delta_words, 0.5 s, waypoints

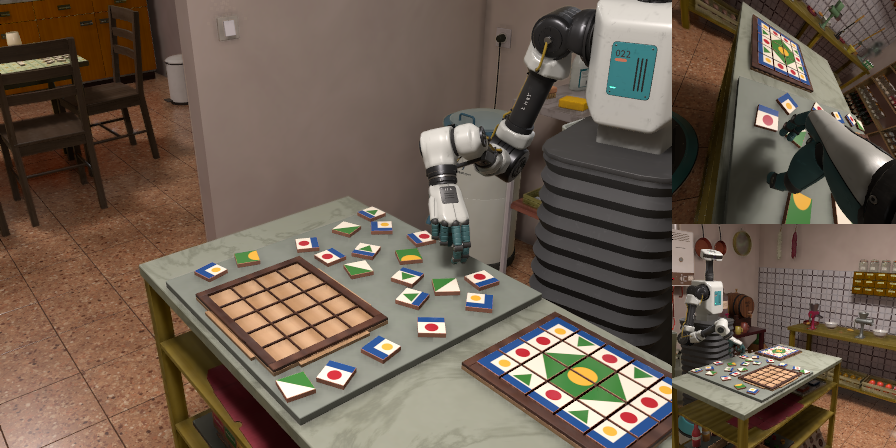R 228 688 1249, 0 100 0, 11 0 -99, 60, tips 15 10 124, 24 84 125, 6 85 125, -10 41 66, -21 39 60. Base. Camera 751, -1 45 90, 100 3 0

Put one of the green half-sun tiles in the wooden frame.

R left 36 up 16 away 19 tipaway 0 open 1t500500500i500500500m500500500r500500500l500500500 B500500500
